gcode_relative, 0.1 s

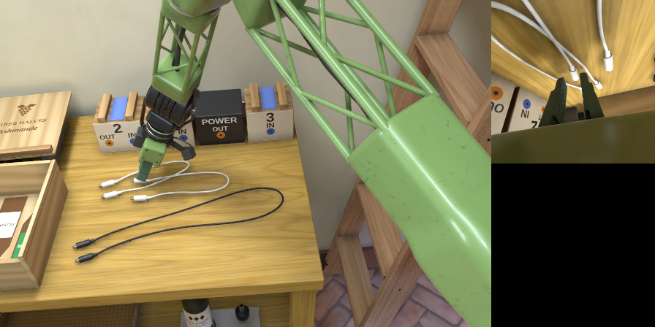R 982 18 874, 30 32 -90, -72 69 0, 25. Base. Camera 141 390 1697, 57 -47 -68, -67 -74 -5

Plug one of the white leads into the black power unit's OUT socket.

G91 G1 X2.2 Y2.1 Z-5.3 A0.0 B0.1 C-0.5 S24.7
